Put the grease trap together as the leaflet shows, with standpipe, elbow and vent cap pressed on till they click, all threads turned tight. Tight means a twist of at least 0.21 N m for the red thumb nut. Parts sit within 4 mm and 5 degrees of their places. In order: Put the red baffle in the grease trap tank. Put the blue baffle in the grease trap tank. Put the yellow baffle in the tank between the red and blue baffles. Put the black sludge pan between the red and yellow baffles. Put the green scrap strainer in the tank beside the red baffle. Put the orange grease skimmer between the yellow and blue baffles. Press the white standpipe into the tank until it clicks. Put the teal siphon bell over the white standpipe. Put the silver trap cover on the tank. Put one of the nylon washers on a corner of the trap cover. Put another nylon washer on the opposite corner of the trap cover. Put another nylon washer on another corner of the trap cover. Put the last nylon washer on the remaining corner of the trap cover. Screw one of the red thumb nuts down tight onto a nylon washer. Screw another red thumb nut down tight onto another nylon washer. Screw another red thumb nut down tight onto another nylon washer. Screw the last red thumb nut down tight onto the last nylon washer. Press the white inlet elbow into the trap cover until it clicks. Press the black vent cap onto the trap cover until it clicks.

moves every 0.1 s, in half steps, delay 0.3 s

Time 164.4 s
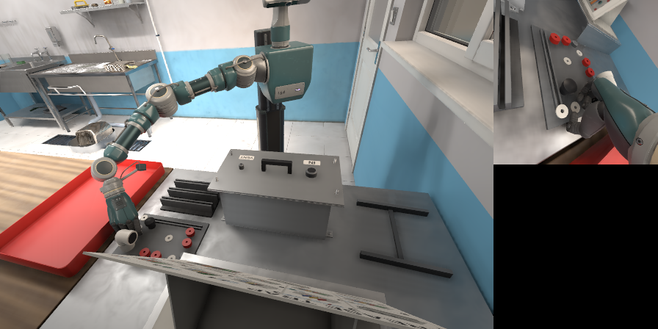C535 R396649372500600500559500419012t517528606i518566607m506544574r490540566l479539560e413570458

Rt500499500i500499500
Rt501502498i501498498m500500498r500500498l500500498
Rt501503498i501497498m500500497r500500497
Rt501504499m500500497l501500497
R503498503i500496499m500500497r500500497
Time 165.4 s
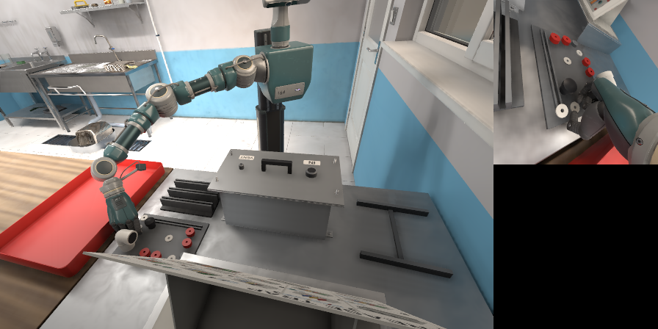C535 R396648372500600500559500419009t517530606i518563607m506544569r490540562l479540556e413570458

Rm500501498r500501498l500501498
R503490503
R503478503
R503456503t501504498i501496499m500500499r500502499
R508432502t500503499
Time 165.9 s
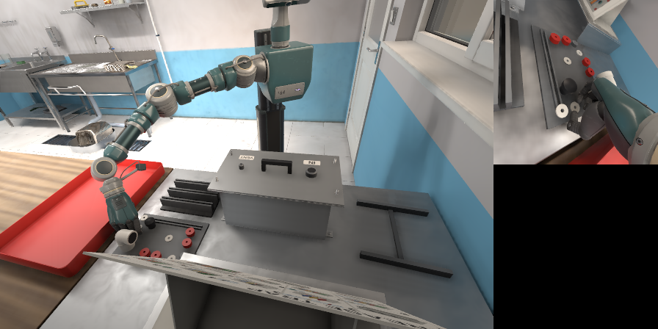C535 R396648372500600500559500419009t517530606i518563607m506544566r490540558l479540553e413570458

R516412502501502498500t500502499i500497499m500500501r500501501l500500501
R527396501i500497499
R542394499498502499500m500499502r500499502l500500502
R557398497498502499500m500499502
R574412495
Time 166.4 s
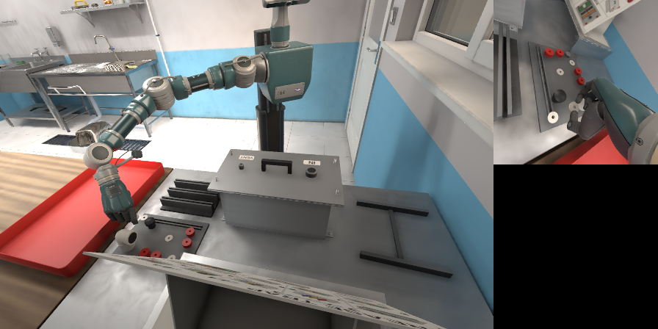C535 R398636372500600500558500419009t518530607i518563608m506544565r490542557l478541552e411564463

R589426493501502498500
R602444493
R609458495
R614472494501502498500
R616480493
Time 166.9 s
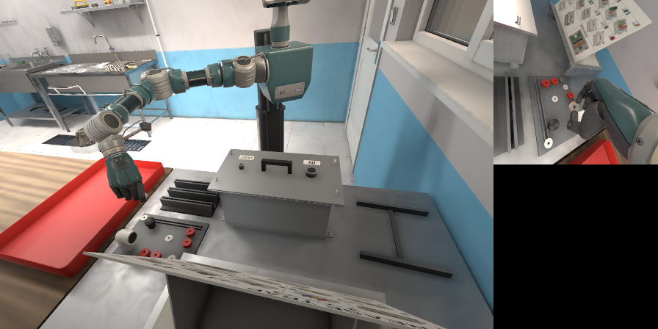C535 R416611370500600500557500418008t518530607i518563608m506544567r490541559l478541554e408558470

R617486491
R617488491
R616488493
R618488493501502498500t500502499
R618490493e521514448
